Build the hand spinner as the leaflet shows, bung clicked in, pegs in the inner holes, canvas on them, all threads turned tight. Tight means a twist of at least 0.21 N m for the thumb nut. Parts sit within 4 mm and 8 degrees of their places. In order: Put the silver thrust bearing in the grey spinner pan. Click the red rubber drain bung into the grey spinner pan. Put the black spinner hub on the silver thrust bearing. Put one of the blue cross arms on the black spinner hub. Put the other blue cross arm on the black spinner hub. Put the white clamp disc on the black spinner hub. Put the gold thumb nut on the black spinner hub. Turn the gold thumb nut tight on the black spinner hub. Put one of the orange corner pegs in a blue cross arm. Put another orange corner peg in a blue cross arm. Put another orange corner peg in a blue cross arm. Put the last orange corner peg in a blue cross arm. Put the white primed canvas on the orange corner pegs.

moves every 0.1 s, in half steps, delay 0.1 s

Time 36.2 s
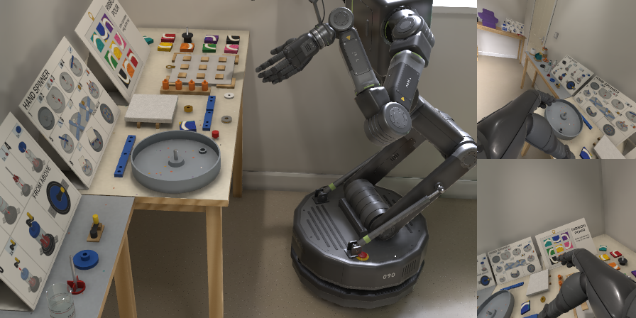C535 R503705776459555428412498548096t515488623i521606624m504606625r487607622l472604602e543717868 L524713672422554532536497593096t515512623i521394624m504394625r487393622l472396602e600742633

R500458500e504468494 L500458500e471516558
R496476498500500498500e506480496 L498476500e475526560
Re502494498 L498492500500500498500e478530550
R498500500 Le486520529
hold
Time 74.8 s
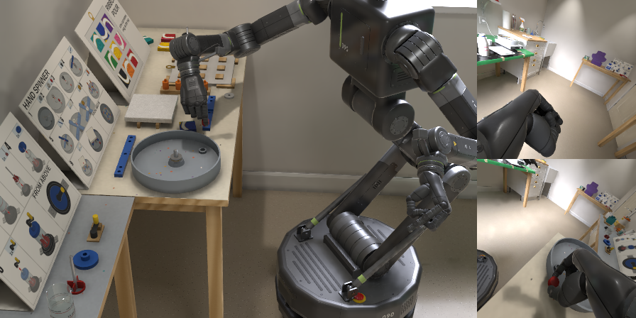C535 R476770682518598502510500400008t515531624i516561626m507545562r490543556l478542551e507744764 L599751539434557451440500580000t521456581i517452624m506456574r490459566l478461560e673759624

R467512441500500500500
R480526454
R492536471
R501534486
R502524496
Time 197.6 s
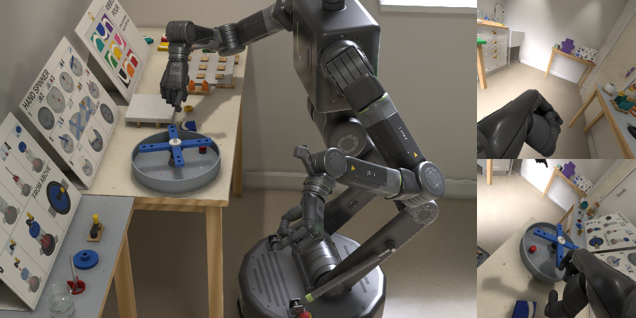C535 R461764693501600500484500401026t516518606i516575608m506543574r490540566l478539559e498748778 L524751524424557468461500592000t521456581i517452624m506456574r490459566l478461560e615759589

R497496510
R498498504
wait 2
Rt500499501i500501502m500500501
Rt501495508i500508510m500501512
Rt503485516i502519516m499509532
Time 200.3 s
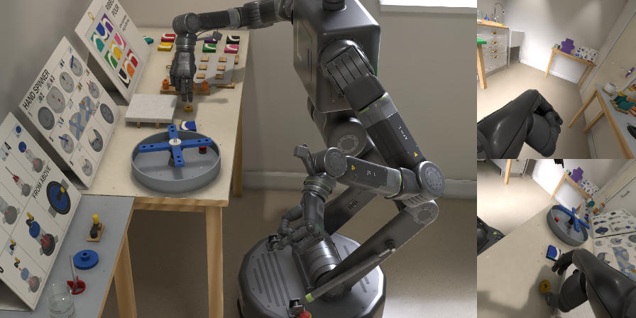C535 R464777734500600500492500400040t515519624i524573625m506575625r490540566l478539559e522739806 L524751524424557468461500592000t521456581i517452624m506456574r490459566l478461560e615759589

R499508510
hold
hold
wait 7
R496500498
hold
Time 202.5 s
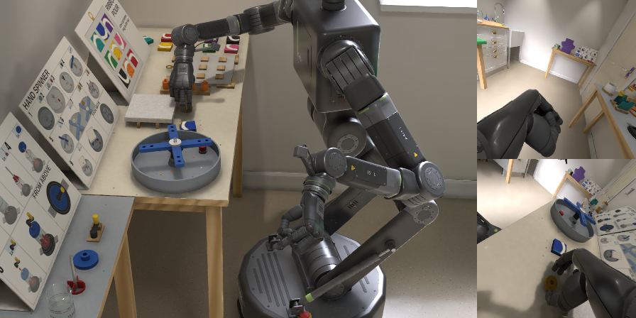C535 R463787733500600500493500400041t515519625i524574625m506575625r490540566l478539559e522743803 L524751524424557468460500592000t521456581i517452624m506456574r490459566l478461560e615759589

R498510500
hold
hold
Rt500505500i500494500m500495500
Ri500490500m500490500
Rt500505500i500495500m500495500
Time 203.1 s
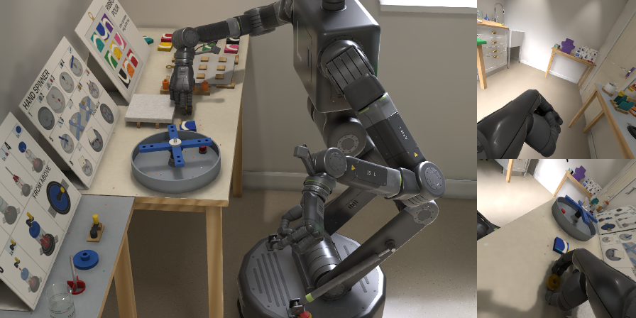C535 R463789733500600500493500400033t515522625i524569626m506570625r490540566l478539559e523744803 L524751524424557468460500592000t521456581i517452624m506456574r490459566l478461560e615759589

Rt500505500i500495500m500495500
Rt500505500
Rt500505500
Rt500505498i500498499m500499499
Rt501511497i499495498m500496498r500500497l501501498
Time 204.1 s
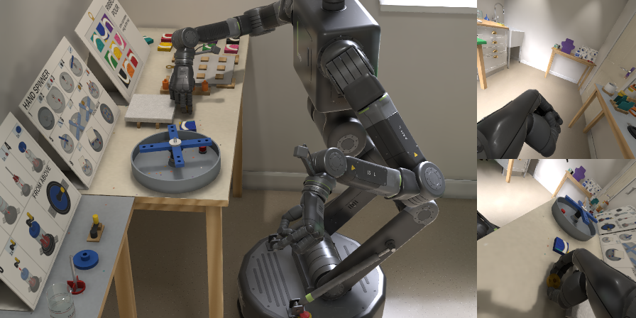C535 R463789733500600500493500400022t515527624i524564625m506563624r490540562l479540556e523744803 L524751524424557468460500592000t521456581i517452624m506456574r490459566l478461560e615759589

R498498500502500500500m500497499r500500497l501501498
R498492500t501509498i499494498l501501498 L492500505500504500500
R498486498i499495499r500501498l500501498 L485502513500510500500
R495478490500496500500t501508498m500498499r500501498l500500498 L472504526500520500500
R490470477500490500500l500501498 L459504537502530500500
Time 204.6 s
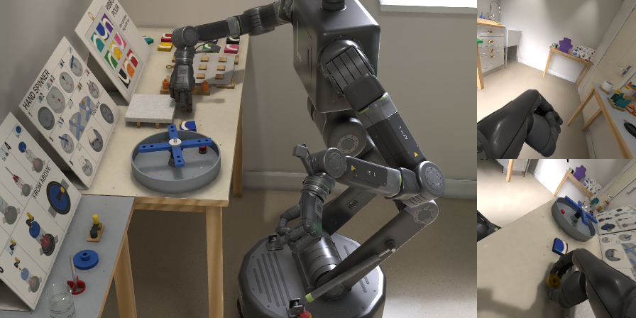C535 R463786732500600501494501400022t515527624i524565626m506564625r490541558l479541552e522743803 L521752526422557473467499594000t521456581i517452624m506456574r490459566l478461560e616759589

R483462457500482500500t501507498r500501499l500501499 L444506552502542500500e517478487
R479456440500476500500 L433508563502552502500e518468479
R478450422500468498500r499502499 L426510572502558502500e516462471
R477444412500464498500t502510498i499494498m500497499 L423510578502562502500e509456461
R478444404500462500500t502511498i499493498m500496499 L421510582502564502500e500448448
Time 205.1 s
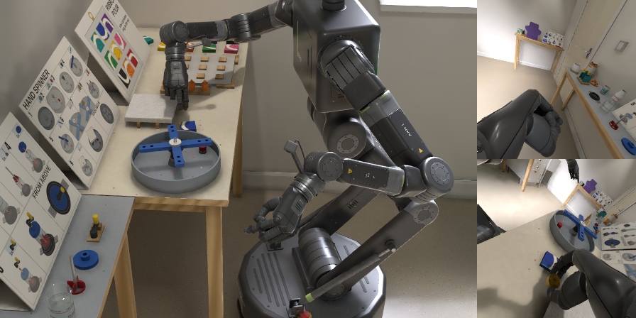C535 R459777719500600501513500401023t515527624i524564626m506564625r490542556l478542551e510746794 L507753541417556504504498600000t521456581i517452624m506456574r490459566l478461560e619754585

R478448402500464500500 L421510584502564502500e489442437
R482452398500464500500t502512498 L423510586502562502500e476434428
R484454396498464500500t501512497m500496498 L425510588502562502500
R486458395498464500500 L424510590502564502500
R490464399500464500500t501510497i499494498 L429508589502562502500
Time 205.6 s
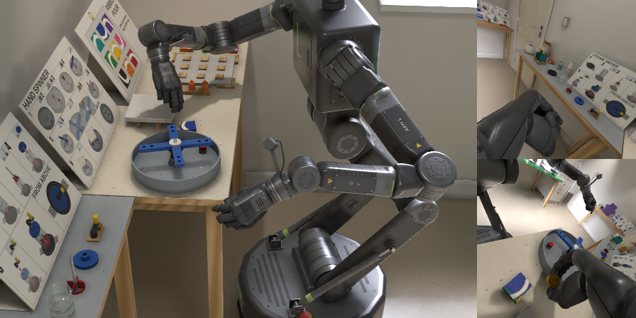C535 R454765694500600500543500410022t515527624i524564626m506563625r490543556l478542551e490744770 L488757564430554547554497584000t521456581i517452624m506456574r490459566l478461560e615739570

R493472415500470502500t501508498i499495498m500497499 L440508573502550500500
R498480432500476502500i499494498m500498499 L453506560502540500500
R498486446500480500500t501510497i499493498m499497499 L462504553502534500500e423424456
R502486450498482500500t501511498 L466502551500532502500e426444468
R501490460498486500500t501509498 L473502540500524502500
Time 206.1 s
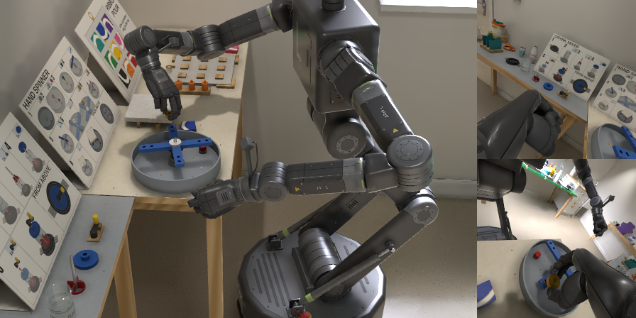C535 R453759674500600501564500423022t515527624i524564625m506564624r490543556l478542551e479737746 L475759582455553572584496555000t521456581i517452624m506456574r490459566l478461560e592714551

R502494470500490502500t501510498 L480498526500516502500
R502496476500492502500 L486498523500514500500
R504496478500492500500e494484477 L486498523500514500500
R504496478498492500500e492480479 L486500521500514500500
R504496478500492500500e491480481 L486500521500514502500e484532503
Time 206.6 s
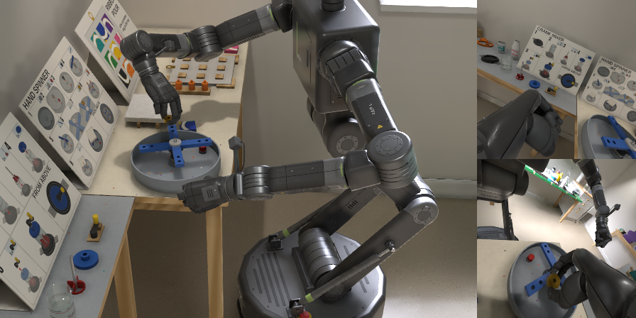C535 R454758666500600500570500429022t515527624i524564625m506563624r490543556l478542551e478733739 L471759588465553577590497543000t521456581i517452624m506456574r490459566l478461560e584713549

R502496478500492500500e492482479 L486500525500514502500e483542507
R504496476500492500500e494482477 L486500525500514500500e483548507
R504496472498490500500t501509498e494478473 L481500533500518500500e477570514
R508500456498486500500i499494498e493466457 L463504555502532500500e446612528
R511504441500480500500e493458439 L445508584502548502500e402630546
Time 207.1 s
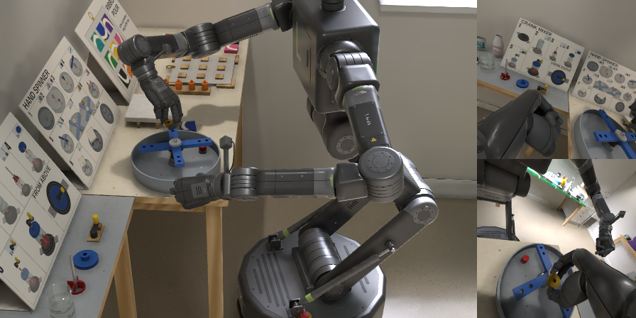C535 R454758659500600500576500435022t515527624i524564625m506563624r490543556l478542551e476728733 L467760595478552582596497528000t521456581i517452624m506456574r490459566l478461560e578729552

R511508443500480500500e497466438 L434510601502560502500e365616559
R507510460500486500500 L433510603500562502500e352578564
R505506482498492502500t501512497i499492498m500496499 L437508607500562502500e346550572
R504502496t501510498i499493499m501497499 L443508610500560502500e349528578
L452508600502554502500e365510577
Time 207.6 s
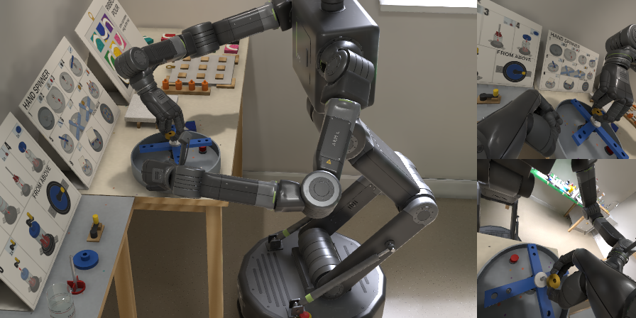C535 R456760650500600500583500444022t515527624i524564625m506563625r490543556l478542551e476724723 L452764621522550584597498476000t521456581i517452624m506456574r490459566l478461560e542748569

R504498502500500500500m500497499 L461508583502546502500
Rt501509498i499494498m500498499 L471508564500536502500
Rt501507498i499496498 L480506545500524502500
Rt501506499i499496499m500499500 L492504525500514502500
R502498502t501505499r500500501l500499501 L497502512
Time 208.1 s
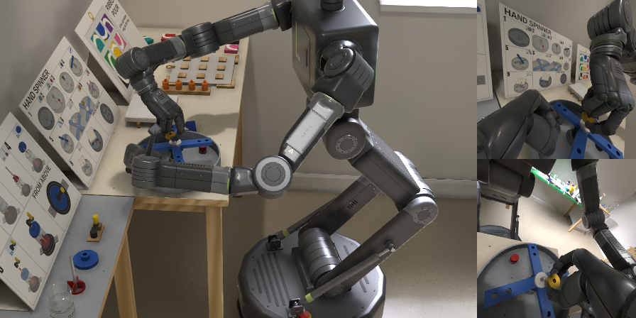C535 R456760650500600500583500444023t515527624i524565625m506564625r490543556l478542551e476724723 L446766635544550575586500450000t521456581i517452624m506456574r490459566l478461560e522747582

Rt501508498i499494498m500498499
Ri499494498m500497499
Rt501507498r500500499l500501499 L502498502
Rt501508498
Rt501510498i499494499m500497499
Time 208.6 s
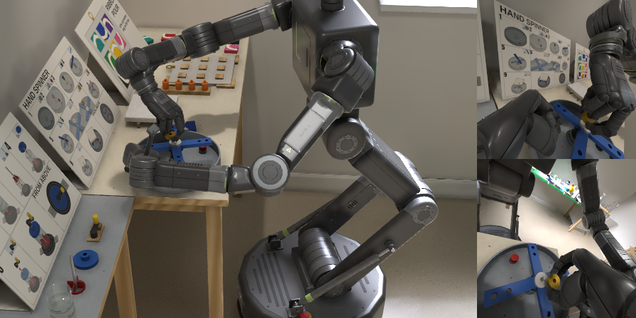C535 R456761650500600500583500444023t515527624i524564625m506563625r490543556l478542551e476724723 L445766635544550575586500449000t521456581i517452624m506456574r490459566l478461560e522747583

Rt501511497i499493498
Rt501512497i499492498m500496498
Rt501511498
Ri499493498
hold
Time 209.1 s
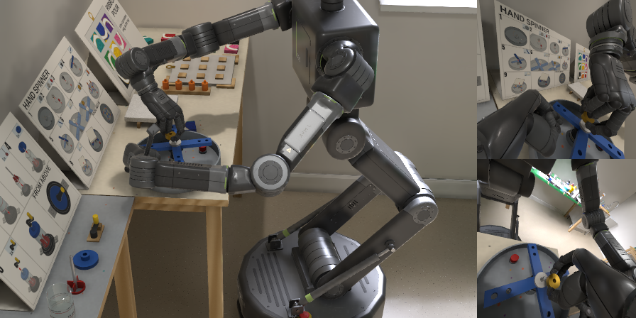C535 R456761650500600500583500444022t515527624i524564625m506563624r490543556l478542551e476724723 L445766635544550575586500449000t521456581i517452624m506456574r490459566l478461560e522747583

Rt502510497m500497499
Rt502508498i499494499m500498500
Ri499495499
R506496504 L504498502
Rt500507499
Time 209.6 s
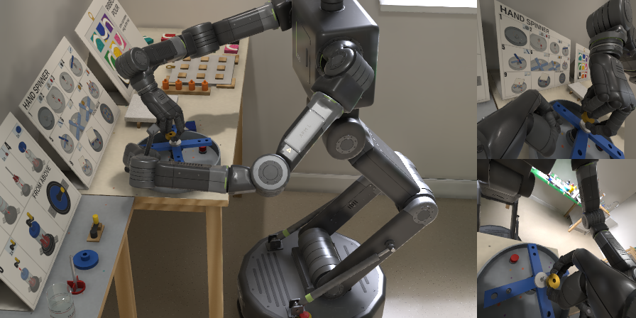C535 R456760650500600500583500444022t516527624i524565626m507563625r490543556l478542551e476724723 L445766635544550575586500449000t521456581i517452624m506456574r490459566l478461560e522747583

R504496504t500506499m500498499r500500501l501499501 L504496502
Rt500505499m500499499
Ri499496499r500500502l501499502
Rt501505499r500499502
R504496502
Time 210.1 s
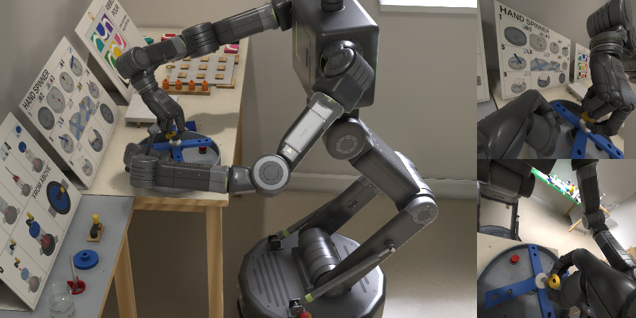C535 R456760650500600500583500444023t515526624i524564626m507564625r490542558l478541553e476724723 L446766635544550575586500449000t521456581i517452624m506456574r490459566l478461560e522747582

R505496506t501506499
R509498511
R513500515i499495499
R513500515
R509502511
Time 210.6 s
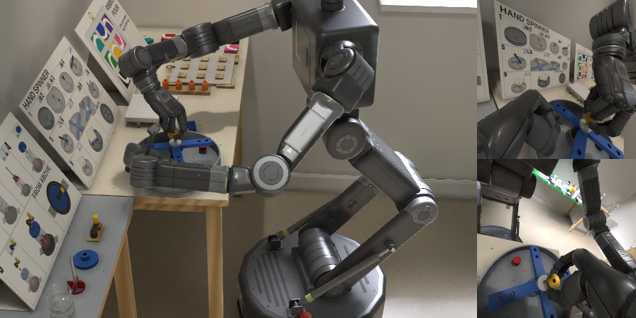C535 R458761652500600500583500444023t515526625i523564626m507564624r490542559l478541553e476726727 L446766635544550575586500449000t521456581i517452624m506456574r490459566l478461560e522747582

R505502506
hold
Rt500505499i500496498m500499500
R502498502 L502498502
Rr500500501l501500501
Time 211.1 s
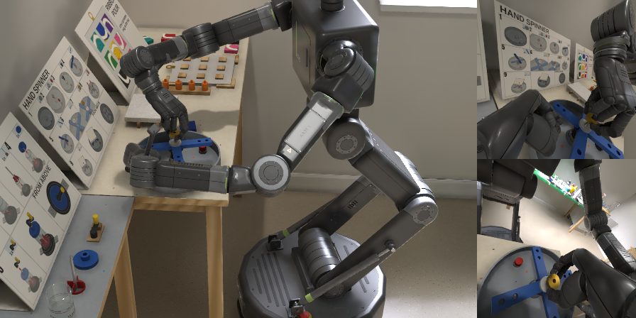C535 R459761653500600500583500444023t515526625i524564625m507564625r490542559l478541553e476726727 L446766635544550575586500449000t521456581i517452624m506456574r490459566l478461560e522747582

Rt501507499i499495499
Rt501509498i499494499m500497499r500501499l500500499
Rr500501498l500501498
Rt501507498r500501498
Rt501506499i499495499m499498500
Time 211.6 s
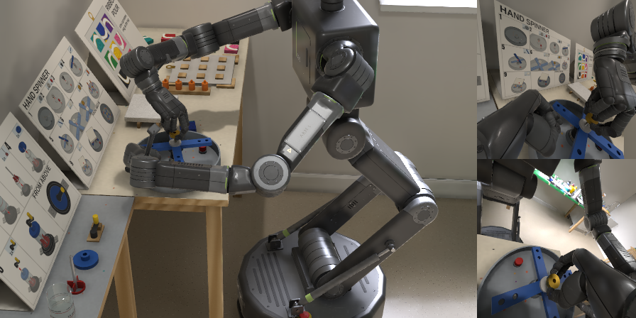C535 R459761653500600500583500444022t515527624i524564626m507564625r490542558l478541552e476726727 L446766635544550575586500449000t521456581i517452624m506456574r490459566l478461560e522747582

R502500502t501505499
R502502502m500499500r500499501l500499501
R502502502t501505499i499496499
R502502502i499497499m500500499r500499502l500499502
R502502502
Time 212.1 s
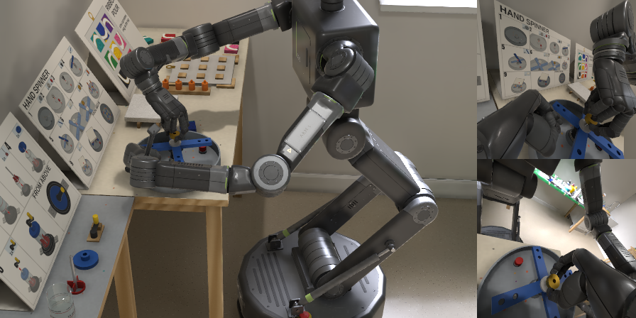C535 R459762652500600500583500444023t515526625i524564626m506564625r490542559l478540553e476727727 L446766635544550575586500449000t521456581i517452624m506456574r490459566l478461560e522747582

R502502502l501500501
R502502502i500495499m500499500r500500501
R502504502t501507498i500494498m500498499r499500500
R504506502t501508498m500497499r500501498l500501499
R504506502l500501498
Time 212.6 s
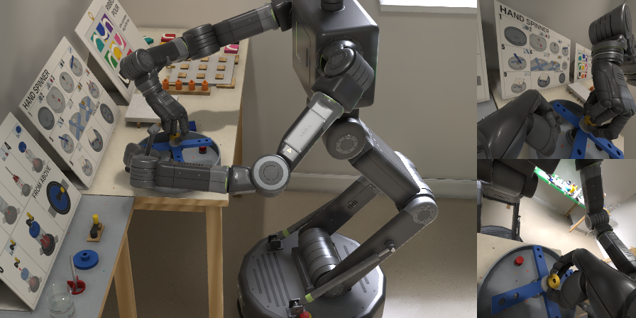C535 R459764652500600500583500444023t515526624i524564625m506563624r490542559l479541554e476727727 L446766635544550575586500449000t521456581i517452624m506456574r490459566l478461560e522747582

R502502502t501511498i499493498m500496499r500501498
Rt501512497i498492498r500501498l500500498
hold
Rt501511498i499493498m500497499
Rt501510498
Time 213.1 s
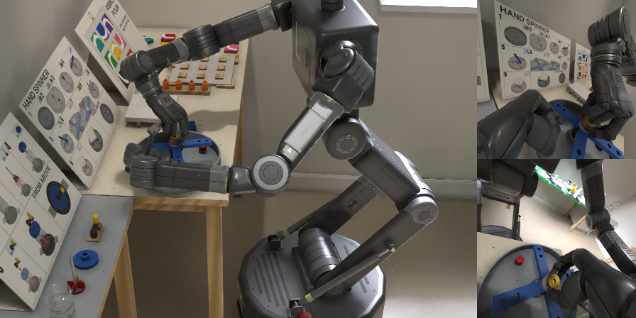C535 R459764652500600500583500444022t515527624i524564625m506563625r490543557l478541551e476728727 L446766635544550575586500449000t521456581i517452624m506456574r490459566l478461560e522747582

Rt501508498i499494498m500498499l500501500 L504498502
Rt501507499i499495499 L505502506
Rm500499500l501500501 L509508511
Rt501507499r500499501 L513516517
Rt501506499i499496499l501499501 L518522524
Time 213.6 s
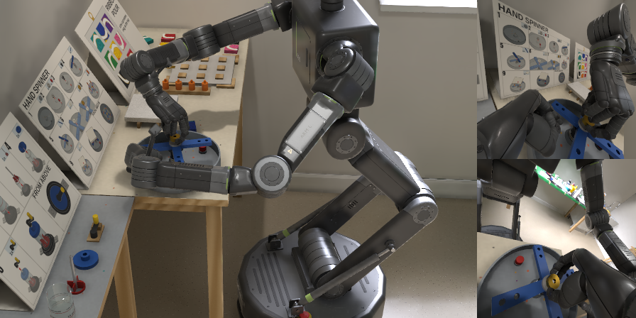C535 R459764652500600500583500444023t515526625i524564626m506563625r490543557l478542552e476728727 L447768636544550575586500449000t521456581i517452624m506456574r490459566l478461560e523748582

Rt501505499m500499500r500499502l500499502 L525526534
Rr500499502 L529524538
Rt501504499i500497499r500499502l500499502 L527520536
Rm500500499r500499502 L522512530
Rt501503499r500500502l501500502 L516506521
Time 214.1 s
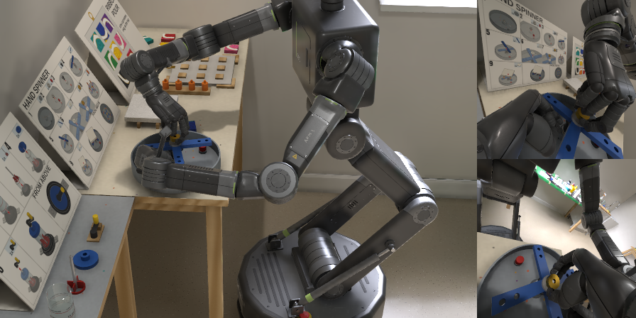C535 R459764652500600500583500444023t515526625i524564626m506563625r490541560l478540554e476728727 L453774644544550575586500449000t521456581i517452624m506456574r490459566l478461560e528754583

Rt500504499r500500502 L511500515
Rt501507499i499496499m500498500 L509498511
Rt501509498i499495499m500497500r500500499l500500499 L507498511
Rt501510497i499494498m500496499r500500497l500500498 L505498508500500498500
Rt500509498m500498499
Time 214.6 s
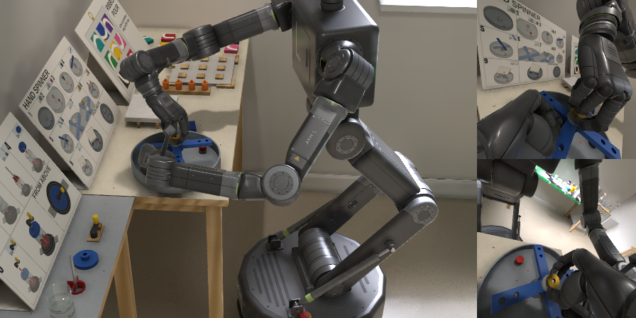C535 R459764652500600500583500444022t516527624i524564626m506563625r490541560l479540555e476728727 L454774646543550575587500450000t521456581i517452625m506456574r490459566l478461560e530755583

Rt500507499i499495499r499501497l500501498
Rt500508499i499494499
R502498502500502500500t500507499i499495499r500501499
R502498504500534500500t500503499i500498499m500499500r501500500 L509498507500494500500
R500498506500576500500t500500499i500500499r500499501l500499501 L512498505500484500500
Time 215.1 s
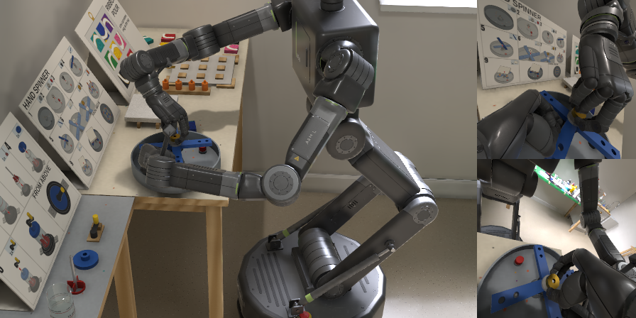C535 R459764652500600500581500442022t515526625i524564626m506563625r490542558l478541553e476728727 L454774646543550575587500450000t521456581i517452625m506456574r490459566l478461560e530755583

R499498510500604500500t500501500r500499501 L516498503500478500500i500501500
R501498508500612500500i500499500m500499500 L516498503500476500500
R504498506500614500500t501504500i499499500r500499507l501499506 L514498501500474500500i501503499
R504500504500614500500t501508498i499496499m500496498r500499505l501499505 L514500501500474500500i501504499e542502475
R504500504498616502500t501510498m500495498r500501500l501500500 L514500501500476500500
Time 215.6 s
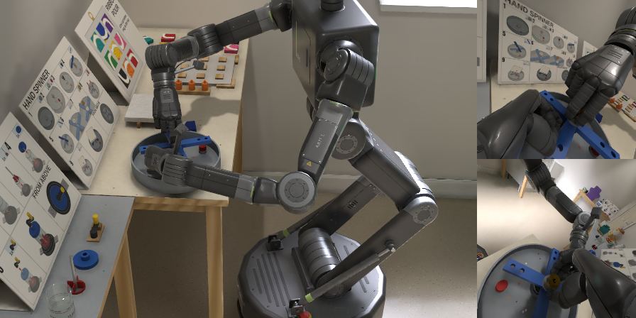C535 R459764653501600501498501400024t515526625i524565625m506565625r490540564l479539558e479736748 L455774645525550583596500471000t521456581i517451625m506456574r490459566l478461560e541757577

R504500504500616502500t501507498i499497499r500500497 L514500503500476500500i500503499
R504500502500614502500r500500497 L514500503500476500500i500504498
R502500502500614500500t501505499m500496499r500500497l500500498 L516500503500476500500i501505498
R502498502500614500500t501507498i499496499m500494498l500501498 L516500503500476500500
R504498502502616500500t501511498i499495499m500492498r500501498l500501498e501506416 L516500505500476498500i500503499
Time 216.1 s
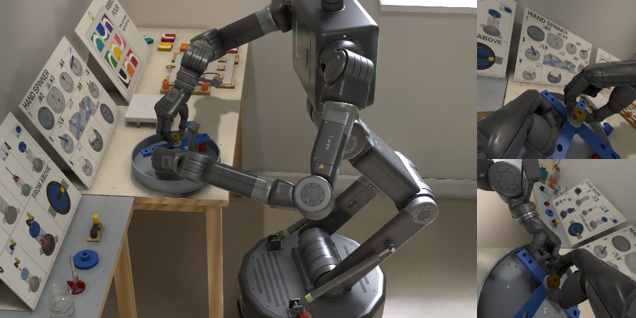C535 R459764653501600499417501444023t514527624i524565625m506565625r490541559l479540554e481741743 L457774645507550586600500491000t521455580i517449625m506456574r490459566l478461560e550756572

R506498500502616500500r499501498l500501498e485468413 L511498507500482498500
R504498502504612502500t501510498m499493498e477436414 L509498507500492500500
R502498504504580502500t501504499i500498500m500497499r500499500l501500500e479438438 Li501504499
Rt500499500i500501500m500500499r501499501l500499501e488460469 Li501505498
Rt500499500m500501500 Li501508497
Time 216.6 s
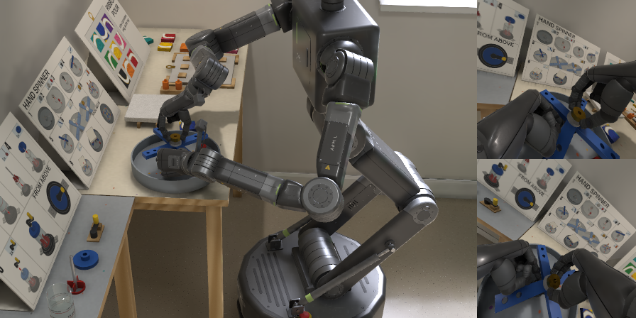C535 R459764653500600500401500514024t514526624i524565625m506565626r490541558l479541552e478733728 L458774645500550586600500500000t521455580i517449626m506456574r490459566l478461560e553756570

R502498504500496500500t501498500i500502500m500502500l500500501
R502500502500458500500t501498500i500503500m500502500 Li502512496
R502498502500412500500t500496500i500504500m500504500e485482581
R500498506500378500500t500498500
R500496506500370500500m500503500r500500501l500500501 Li501503498
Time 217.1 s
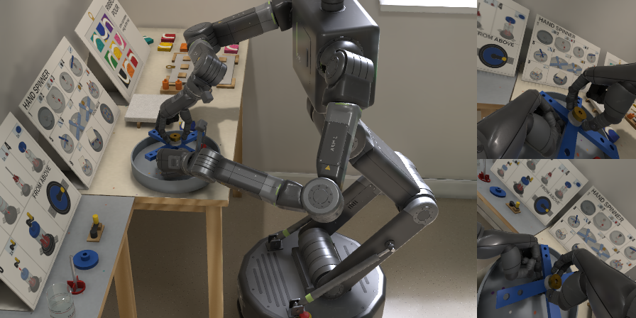C535 R459765653501600501406501467033t514522625i524570625m506570626r491540558l478540554e476728740 L458774645500550586600500500000t521456580i518457623m506456574r490459566l478461560e553756570

R500496504498374500500i500501500r499500503l501499502 Li500503499
R500494502498386500500r499500504l500499504e501476562 Li500499500
R500496502496394500500i500501500r500499503l500499504
R498496502496398500500r500499503l500500503 Li499496501
R498496502498400498500r500500502 Li499496501
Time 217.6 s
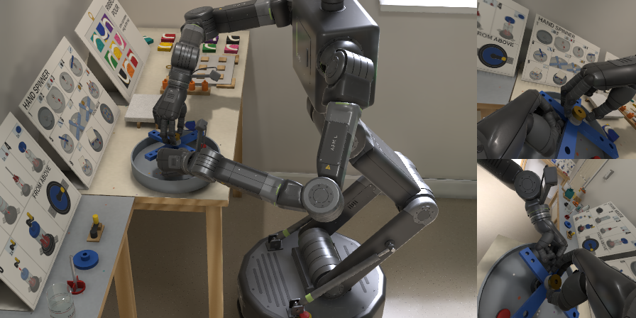C535 R459765654500600501474501403034t514522625i524571625m506572626r490539563l478539558e476724754 L458774645500550586600500499000t521456580i518458622m506456574r490459566l478461560e553756570

R498496500498400500500r500500502
R500496500498398500500
R500498500498392500500t501504500i500496500m500496500r500501502l500500501 Li499496502
R500498500498384498500t501506500i500495500m500494500r500501501
R502496500498384498500i500495500m500494500 Li499498501
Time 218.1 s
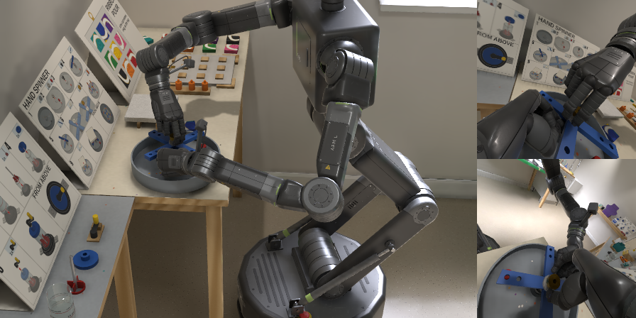C535 R458765653500600501550501413030t515524625i524569625m506569626r490540566l478539559e474724745 L458774645501550586600500499000t521456580i518457622m506456574r490459566l478461560e553756570

R502496500498424500500t500504499i499499499m500499499l501500500 Li500499500
R502496502500482502500t500509498i499497499m500498499r500500498l501500498 Li500500501
R502498506502552502500t500515495i499494498m500495497r500500497e498506550 L501498508
R502498506502598500500t501516495i499492498r500500497l501500497 Li500501500
R502496506500614500500t502516496i499490498m500494498r500500497 Li500501499
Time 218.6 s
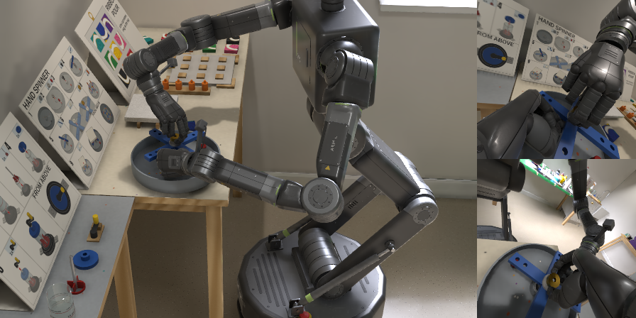C535 R458765653500600501559501420021t514530623i524567625m506564624r490540563l479539557e474723739 L458774645501550586600500499000t521456580i518459622m506456574r490459566l478461560e553756570

R504496504498610500500t503514497r500500497l500500498 Li500502499
R504496502498602502500t504514496r500500497l500500498
R504498502500598502500t504513496r500500497l500500498 Li500501500
R504498502500598502500t504509497i499495498m499497499r500500497l500501498
R504498502500600502500t504508498i499496499m499498500l500501498e502510500
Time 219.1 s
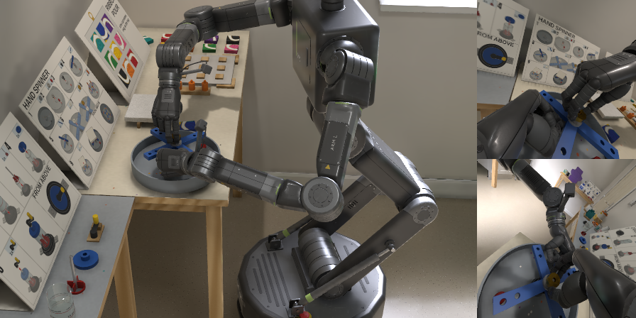C535 R459765653500600501484501401021t513529624i524566625m506564624r491540559l479540554e475723753 L458774645500550586600500499000t521456580i518459622m506456574r490459566l478461560e553756570

R504498502500604502500t504507499i499495499m500499500r499501498l500501498 Li499497501
R504498500500610500500t504510497i499493498m500497499l500501498 Li499497501
R504498500500620500500r500501499 Li499496501
R504498500502626502500r500502499l500501499e498514400
R504496498502630502500t504511497e497492383 Li499496501
